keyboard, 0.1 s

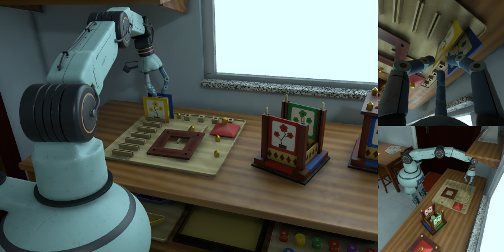R -160 520 1360, 16 99 -6, 37 -1 93, 28, tips 0 -22 147, 19 11 147, -19 11 147. Base. Camera 660, -3 45 89, 100 6 0

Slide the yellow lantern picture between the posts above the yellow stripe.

> f4
